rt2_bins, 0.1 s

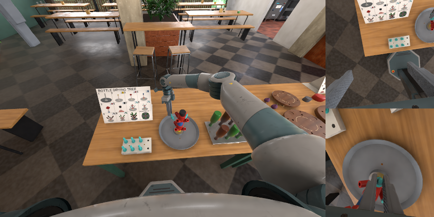R 633 -96 150, -33 -10 -94, 85 -46 -25, 14. L 447 359 723, 0 0 -100, 0 -100 0, 128. Base. Camera 133 -3 818, 64 -5 -77, -7 -100 0

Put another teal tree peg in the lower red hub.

0 126 127 125 128 128 128 255 128 128 128 128 128 128 0 128 128 128
